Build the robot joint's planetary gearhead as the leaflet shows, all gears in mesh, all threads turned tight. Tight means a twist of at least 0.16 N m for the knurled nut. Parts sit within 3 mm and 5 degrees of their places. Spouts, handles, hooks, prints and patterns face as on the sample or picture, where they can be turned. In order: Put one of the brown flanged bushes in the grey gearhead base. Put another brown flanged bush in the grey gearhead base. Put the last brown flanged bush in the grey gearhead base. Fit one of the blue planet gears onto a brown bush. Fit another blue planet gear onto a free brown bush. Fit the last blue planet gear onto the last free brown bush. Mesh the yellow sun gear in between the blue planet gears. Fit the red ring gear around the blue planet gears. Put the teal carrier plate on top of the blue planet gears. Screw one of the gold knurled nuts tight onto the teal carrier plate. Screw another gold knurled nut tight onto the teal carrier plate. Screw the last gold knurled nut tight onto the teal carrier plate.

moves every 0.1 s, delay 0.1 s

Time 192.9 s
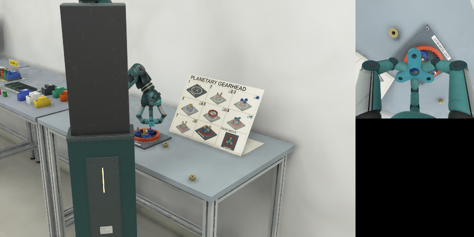C520 R474666687501600500408501539031t500476635i520512634m480512635e427623638

R481513517500486500500
R488516511501491500500
R495513505501496501500
R499507501
R501503500
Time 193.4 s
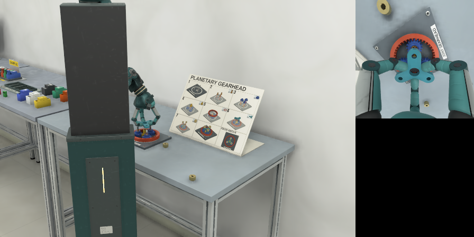C520 R468672694500600500402500522031t500476635i520512634m480512635e427623637

hold
R500500500
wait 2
R500502500t500506496m507496497
R499504500
R499505500
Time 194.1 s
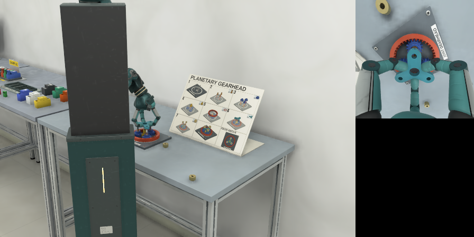C520 R468673694500600500403500522031t500476635i520512634m480512635e427623637

R500505500
R500507500
R500507500
R500507500
R500506500
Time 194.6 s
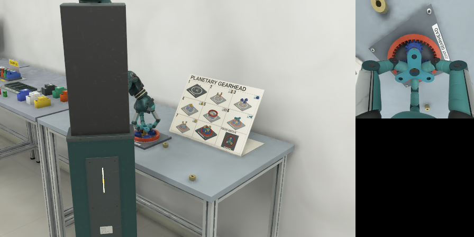C520 R468676694500600500403500522031t500476635i520512634m480512635e427623636

R500506500
R500505500
R500505500
R500505500t500505497m508495495
hold
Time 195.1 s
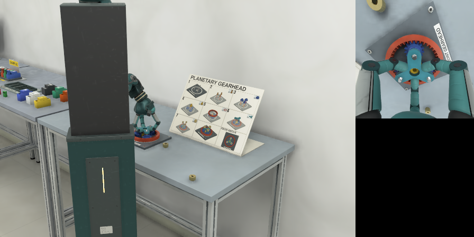C520 R468679694500600500403500522031t500476635i520512634m480512635e427623636

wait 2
Rt500503499i496498498m504498498
Rt500501500i499500500m501500500
Rt500499500i501500500m499500500
Rt500498500i501501500m499501500
Rt500498500i502501500m498501500
R500499500t500497500i502501500m498501500
R500495500t500493503i508505505m492505504
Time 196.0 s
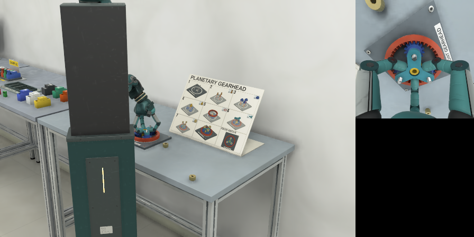C520 R468680694500600500403500522035t500473635i522513635m478513635e427623636

R500490500t500492506i509505507m491505507
R500487500
R500484500t500497503
R500477500
R500471500t500499501
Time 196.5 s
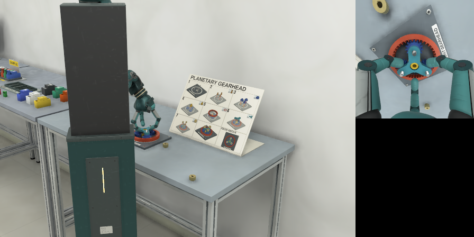C520 R468674694500600500403500522055t500465641i531518642m469518642e427623636

R500475500i501500501
R500484500
R500492500t500499501
hold
hold
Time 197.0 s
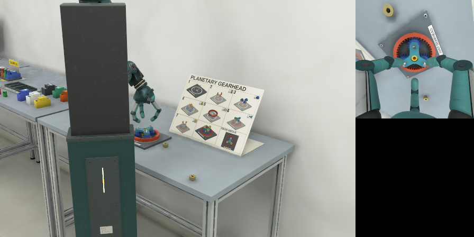C520 R468664694500600500403500522056t500464643i532518643m469518642e427623638

hold
Rt500498501i502501501m497502502
Rt500487507i511506507m488507508
Rt500470511i526515511m474515511
Rt500460508i535520508m465520508
Ri526515503m475515503
Ri517510499m482510499
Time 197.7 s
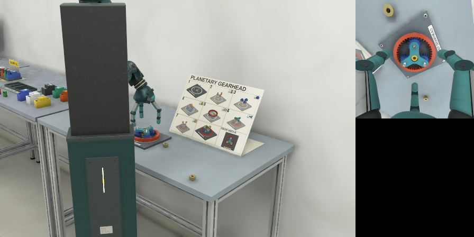C520 R468664694500600500403500522126t500428654i561536654m439535654e427623638

Rt500491499
Rt500494499
hold
R499500501t500506500i498499500m502499500
R495500508500499500500t500514500i493496500m508496500
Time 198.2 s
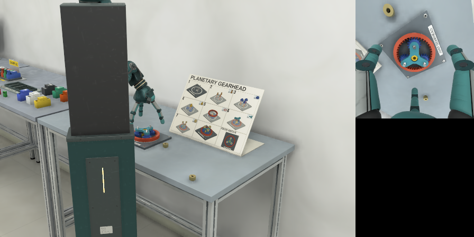C520 R468664694500600500403500522148t500415652i573542653m427542653e427623638

R490500517500497500500i490494500m510494500
R482501530500495500500t500509499i491495499m509495499
R476501542500493500500t500505500i491495500m509495500
R472501548500492500500t500505500i491495500m510494500
R471502550500491500500t500505500i490494500m510494500
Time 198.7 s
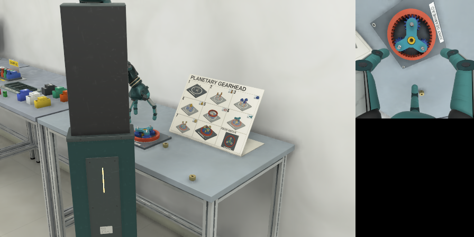C520 R460665708501600500401501515121t500431653i559534653m441534653e430623646

R470503550500491500500t500506500i490494500m510494500
R470504549500491501500t500507500i490494500m510494500
R471506549501492501500t500507500i490494500m510494500
R471508549501492501500t500508500i491495500m509495500
R471511548501492500500t500508500i496498500m504498500
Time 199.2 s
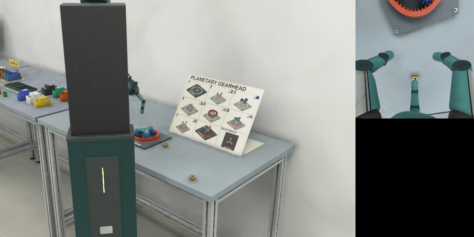C520 R445667734501600500400501499091t500441653i544526653m456525653e429619666

R472514546500492500500t500508500i496498500m503498500
R477519539500493500500t500508500m502499500
R482522530501494501500t500501500i496498500m504497500
R490519517t500505499i490494498m510494498
R497512506t500501500i499500500m501500500
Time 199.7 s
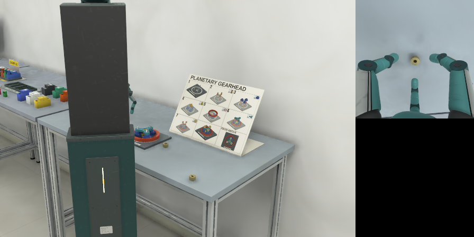C520 R433676754500600500401500487076t500451653i539522653m461522653e424610686

R500506500t500507499i495497499m505497499
Rt500502501i505503501m495503501
Rt500501500
hold
Ri502501500
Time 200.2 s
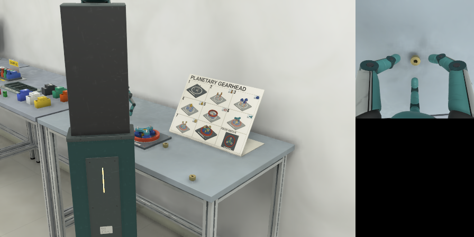C520 R433678755500600500401500487072t500455653i538522653m462522653e423609688

hold
R501500500
hold
R500501500t500503500i497499500m503498500
R500507498t500508500i493496500m508496500
R500514497t500512500i489494500m511494500
